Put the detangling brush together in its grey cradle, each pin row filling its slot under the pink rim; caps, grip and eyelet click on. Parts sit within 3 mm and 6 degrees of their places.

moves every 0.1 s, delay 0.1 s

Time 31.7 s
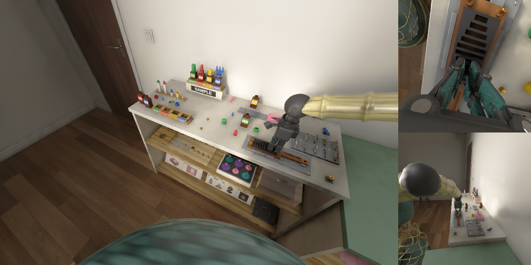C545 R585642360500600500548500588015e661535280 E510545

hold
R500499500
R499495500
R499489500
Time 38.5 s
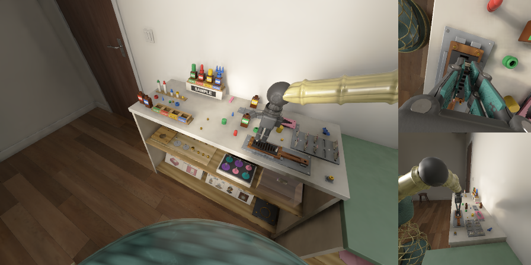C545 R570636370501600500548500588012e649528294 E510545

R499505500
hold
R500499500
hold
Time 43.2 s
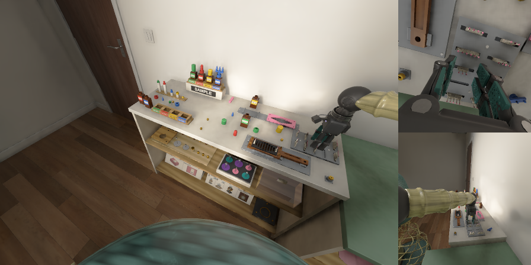C545 R634637363501600499549500587042e674545255 E510545

R499513499
R500513499
R499510500
R499506501
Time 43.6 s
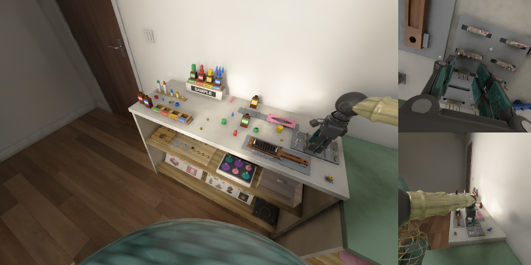C545 R634642362500600500548500588042e674547255 E510545

R499503500
hold
hold
R499499500500500500472
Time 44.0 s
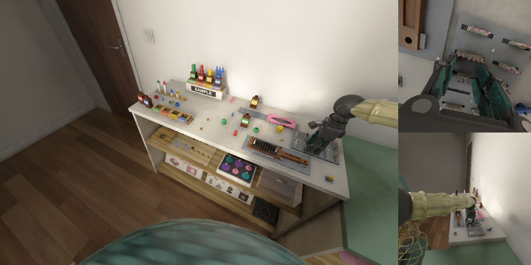C545 R634644362500600500548500588042e674547256 E510545

hold
hold
R500500500
hold
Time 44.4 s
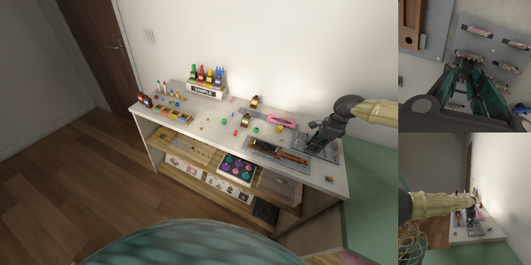C545 R634644362500600500548500588020e674547256 E510545

hold
R499495500500500500490e501502498
R499488500e501502497
R498478499
R494471499
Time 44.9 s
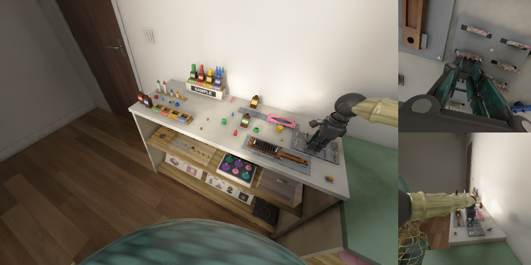C545 R634642362500600500548500588020e675548255 E510545

R477474499
R459483499
R450489500e490484519
R449492499e489486521
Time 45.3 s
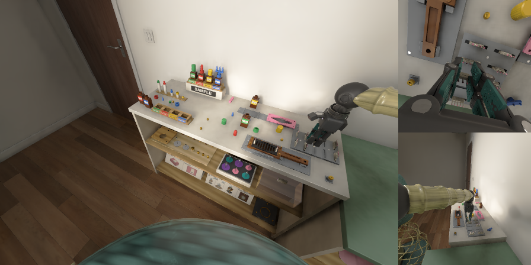C545 R624632362500600501548499588020e672542256 E510545

R449493498e487485523
R449492498e486484524
R448493498e484484525
R450495499e483485526
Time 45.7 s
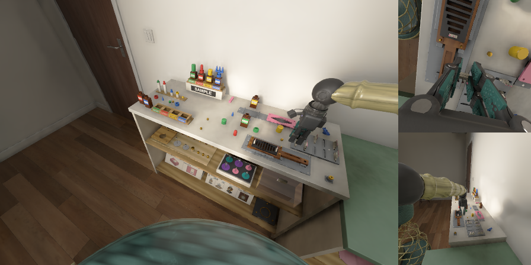C545 R602628361500600500548500588020e667535266 E510545

R459503499e484489525
R470513500e488496522
R484522499e494505516
R495524500e499509510
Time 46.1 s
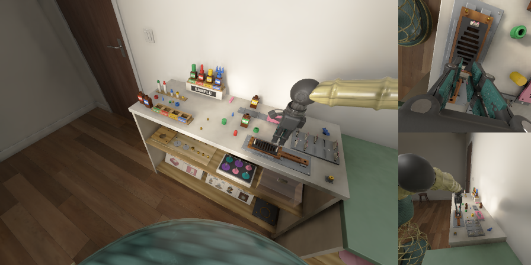C545 R584630361500600500548500588020e660530277 E510545

R500518500
R500511501
hold
R500501499
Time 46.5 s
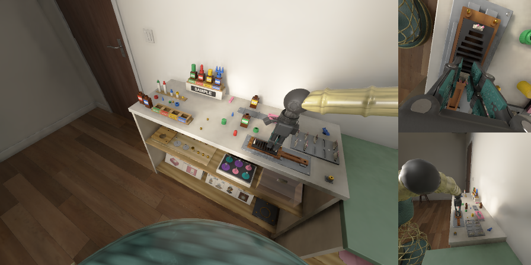C545 R583638361500600500548500588020e659533281 E510545

hold
hold
R500501501
R500503502
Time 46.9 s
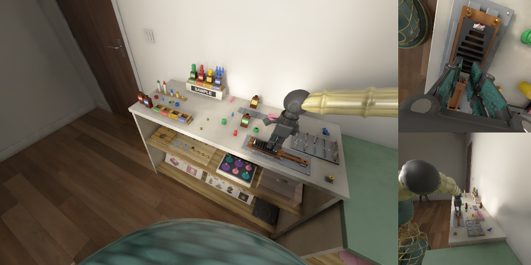C545 R583638361500600500548500588020e660533280 E510545

hold
R500502501
R500502500
R500503500
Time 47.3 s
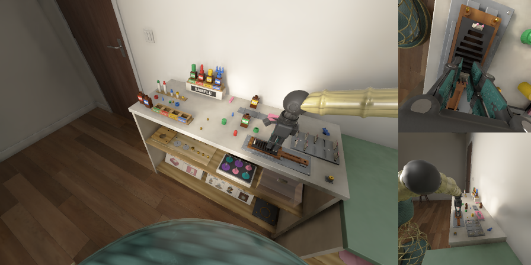C545 R583639361500600500548500588020e659533281 E510545

hold
hold
R499500500
hold
hold
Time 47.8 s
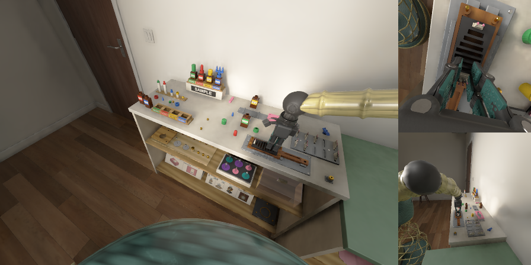C545 R583640361500600500548500588020e659533281 E510545

R500503500
R500505500
R499505500
R499502500500500499510
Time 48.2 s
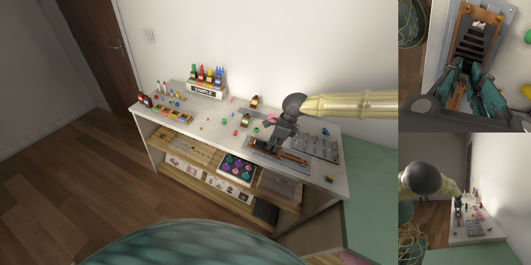C545 R583642361500600500548500588020e659534282 E510545

hold
hold
hold
hold
R500495500
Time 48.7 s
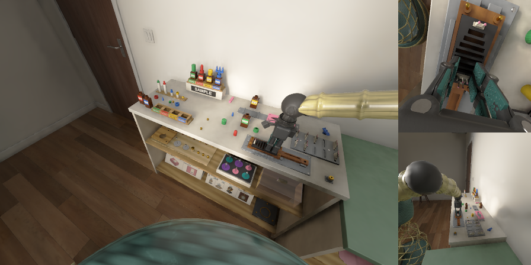C545 R583642361501600500548500588030e659534283 E510545

R500488500e503499494
R501478501
R507474503
R522481512
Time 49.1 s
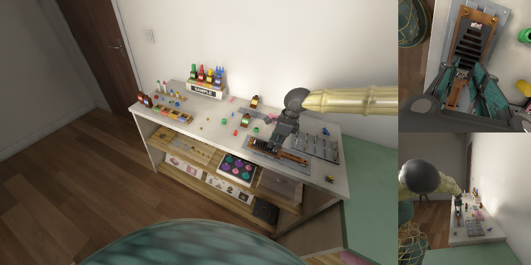C545 R584635362500600501548499588030e659532280 E510545

R537493521e509508490
R545501525e509513493
R546503525e507511495
R545501524e505509496
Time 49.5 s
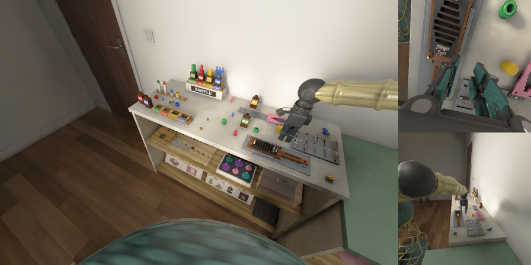C545 R600633371500600500548500588030e662534276 E510545

R544500524500501499500e503508500
R543502523
R540503522
R532503518
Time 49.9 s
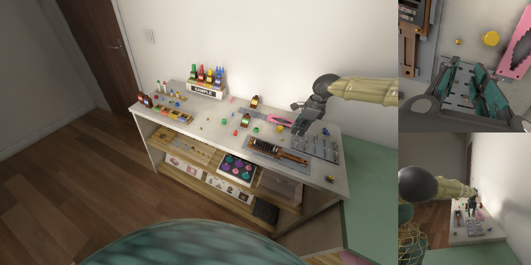C545 R620634381500600499549501587030e664538275 E510545

R523504513
R514505508
R506505504
R502503502
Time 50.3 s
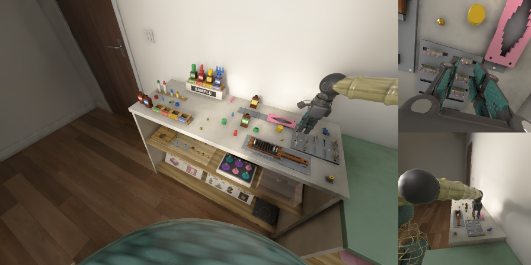C545 R629636386500600499549501587030e664540277 E510545

hold
hold
hold
R499503500500500500505
R498506500e502506500
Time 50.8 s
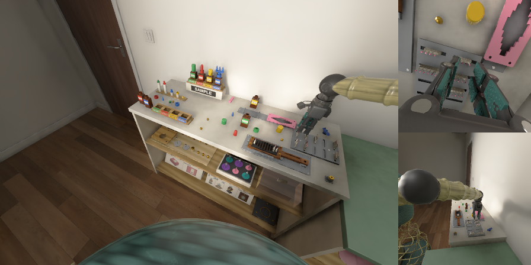C545 R630637386501600500549500587030e664540278 E510545

R498511499
R499514499
R499513500501499500500
R499509500
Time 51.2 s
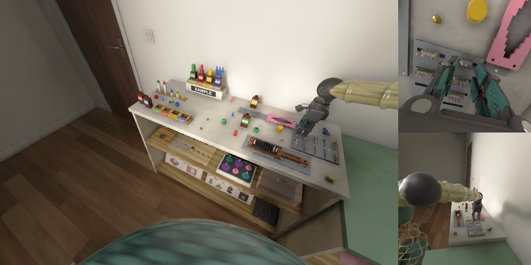C545 R629641386501600500549500587035e664542279 E510545

R499506500500500500500
R500504500
hold
hold
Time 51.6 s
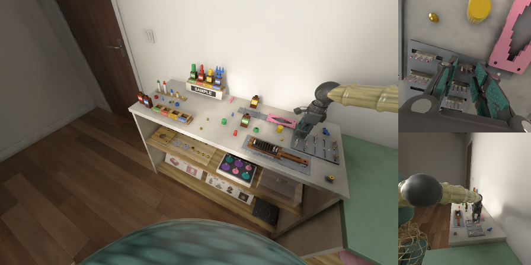C545 R629644386500600500548500587035e664543279 E510545

R499499499500500500479
hold
hold
hold
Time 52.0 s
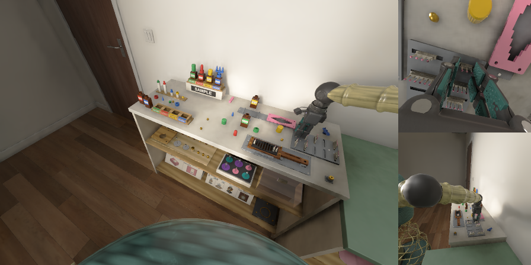C545 R629645386500600500548500587020e664543279 E510545

hold
hold
R499494500500500500490
R498489499
R488484496
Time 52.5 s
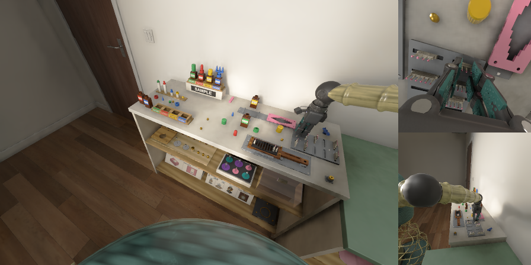C545 R629643386500600500548500588020e664543279 E510545

R476482493e499492497
R463484490e497491500
R455489487e494488503
R452491485e492488506
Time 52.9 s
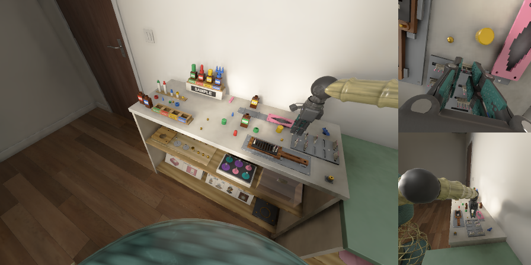C545 R617637383501600500548499587020e663539278 E510545

R451492485e492490508
R450494485
R450494485
R450494485e487487513
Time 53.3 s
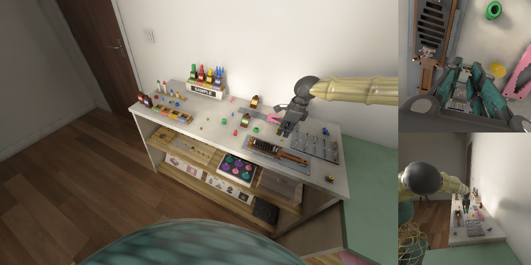C545 R596633376501600500548499588020e659534282 E510545

R450494485e486489515
R453497486e485490516
R459501487e485492516
R474510492e491499513
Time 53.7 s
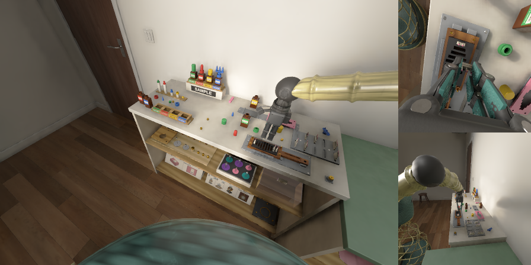C545 R575631370501600500548499587020e653528288 E510545

R489518497
R499518500
R500512500
R499505500
